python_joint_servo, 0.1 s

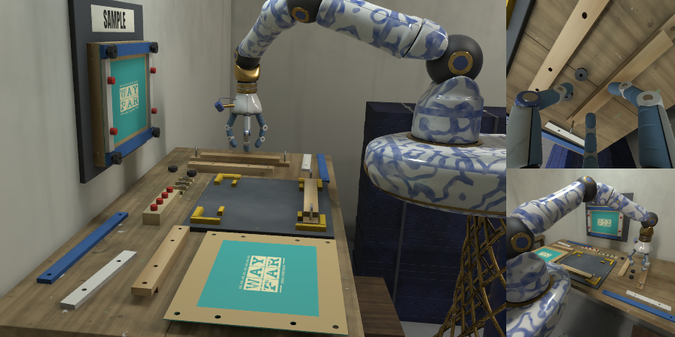R joints 1 65 -52 79 53 62 19, 536 -280 68, -1 1 -100, 16 -99 -1, 60, tips 0 -38 146, 33 19 147, -33 19 147. Torso joints 575. Base. Camera 360 1117 384, 11 -96 -27, -99 -12 3
arm.servo_j([0.022, 1.143, -0.899, 1.375, 0.933, 1.090, 0.333])
arm.gripper.move(0.060)
arm.move_thumb(0.000, -0.038, 0.146)
arm.move_index(0.033, 0.019, 0.147)
arm.move_middle(-0.033, 0.019, 0.147)
torso.move(0.575)
base.move(0.000, 0.000, 0.000)

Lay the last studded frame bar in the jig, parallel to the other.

arm.servo_j([0.111, 1.223, -0.903, 1.206, 0.953, 1.132, 0.487])
